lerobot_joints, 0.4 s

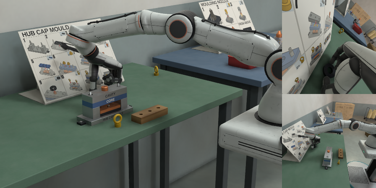R joints -18 68 36 -71 110 77, 792 92 2, -1 -1 -100, -2 -100 1, 31, tips 22 30 158, 23 103 160, 9 62 105, -14 57 94, -30 56 84. Torso joints 489. Base. Camera -550 1365 608, 63 -71 -32, -75 -67 -1
{"j1.pos": -17.7, "j2.pos": 67.9, "j3.pos": 36.4, "j4.pos": -70.6, "j5.pos": 109.7, "j6.pos": 77.5, "grip.pos": 23, "thumb_x.pos": 21.7, "thumb_y.pos": 29.9, "thumb_z.pos": 158.0, "index_x.pos": 22.5, "index_y.pos": 103.1, "index_z.pos": 159.7, "middle_x.pos": 9.2, "middle_y.pos": 61.8, "middle_z.pos": 105.1, "ring_x.pos": -13.9, "ring_y.pos": 57.1, "ring_z.pos": 93.9, "little_x.pos": -30.3, "little_y.pos": 55.5, "little_z.pos": 84.3, "t1.pos": 489.5, "forward.pos": 0.0, "left.pos": 0.0, "turn_left.pos": 0.0}

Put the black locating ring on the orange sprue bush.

{"j1.pos": -17.7, "j2.pos": 68.0, "j3.pos": 36.5, "j4.pos": -70.4, "j5.pos": 109.5, "j6.pos": 77.7, "grip.pos": 18, "thumb_x.pos": 23.4, "thumb_y.pos": 35.0, "thumb_z.pos": 154.5, "index_x.pos": 23.6, "index_y.pos": 98.1, "index_z.pos": 156.1, "middle_x.pos": 9.2, "middle_y.pos": 61.8, "middle_z.pos": 105.2, "ring_x.pos": -14.0, "ring_y.pos": 57.2, "ring_z.pos": 94.1, "little_x.pos": -30.1, "little_y.pos": 55.6, "little_z.pos": 83.6, "t1.pos": 489.4, "forward.pos": -0.1, "left.pos": 0.0, "turn_left.pos": 0.0}
